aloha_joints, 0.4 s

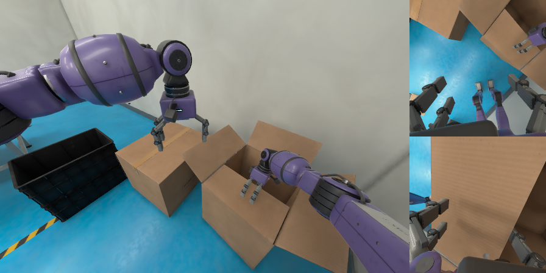R joints 78 50 -43 38 86 -82 -43, 637 -334 445, -23 30 -93, 57 -73 -38, 128. L joints 129 54 -69 96 98 -98 72, 616 8 870, 0 0 -100, 0 -100 0, 128. Torso joints 219. Head -8 36. Camera 248 -12 1157, 80 -11 -59, -14 -99 0
[2.247, 0.938, -1.210, 1.670, 1.704, -1.716, 1.252, 1.00, 1.367, 0.879, -0.744, 0.666, 1.501, -1.423, -0.745, 1.00, 0.219, -0.142, 0.629]

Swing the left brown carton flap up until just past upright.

[2.249, 0.939, -1.209, 1.672, 1.706, -1.717, 1.254, 1.00, 1.321, 1.036, -0.745, 0.992, 1.558, -1.462, -0.552, 1.00, 0.218, -0.142, 0.629]
